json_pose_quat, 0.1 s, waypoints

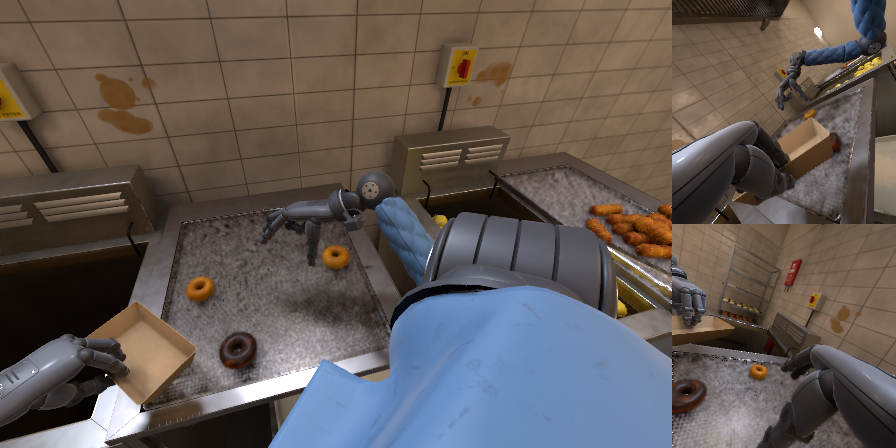R 391 -423 173, 26 34 -91, 94 14 32, 94, tips 16 -9 123, 29 101 125, 6 102 125, -13 40 67. L 477 -85 141, 0 -44 -90, -1 90 -44, 0, tips 16 -39 124, 24 -53 125, 6 -55 124, -14 -43 56. Camera 75 -76 611, 39 -67 -63, -86 -50 0
{"right": {"position": [0.391, -0.423, 0.173], "rotation": [0.009, -0.619, -0.755, -0.217], "gripper": 0.094, "thumb": [0.016, -0.009, 0.123], "index": [0.029, 0.101, 0.125], "middle": [0.006, 0.102, 0.125], "ring": [-0.013, 0.040, 0.067]}, "left": {"position": [0.477, -0.085, 0.141], "rotation": [0.000, 0.003, -0.975, 0.224], "gripper": 0.000, "thumb": [0.016, -0.039, 0.124], "index": [0.024, -0.053, 0.125], "middle": [0.006, -0.055, 0.124], "ring": [-0.014, -0.043, 0.056]}}

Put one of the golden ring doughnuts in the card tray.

{"right": {"position": [0.371, -0.506, 0.147], "rotation": [0.077, -0.775, -0.594, -0.202], "gripper": 0.093, "thumb": [0.016, -0.008, 0.123], "index": [0.028, 0.102, 0.125]}, "left": {"position": [0.469, -0.085, 0.140], "rotation": [-0.017, 0.080, -0.967, 0.240], "thumb": [0.018, -0.051, 0.120], "index": [0.023, -0.047, 0.123], "middle": [0.006, -0.051, 0.122], "ring": [-0.013, -0.043, 0.056]}}
